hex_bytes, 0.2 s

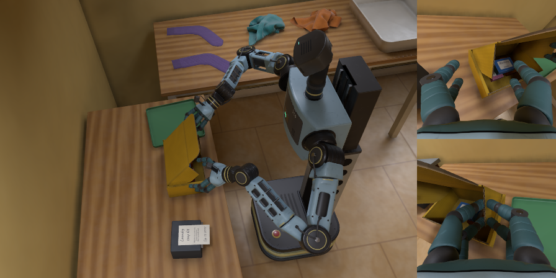R -151 1197 1017, -73 46 -50, -48 17 86, 0, tips 19 -8 131, 19 7 131, -19 7 130, -19 -7 132. L -101 1191 771, -79 51 35, 27 -22 94, 91, tips 18 54 131, 19 -54 131, -19 -53 132, -19 53 131. Base. Camera 1346, -4 78 62, 100 5 0

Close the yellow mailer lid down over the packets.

8017F87FD800800800FFE80080080080080080080080080080080080094A63279760F68B77A2F5800800800800800800800800800800800800800800800
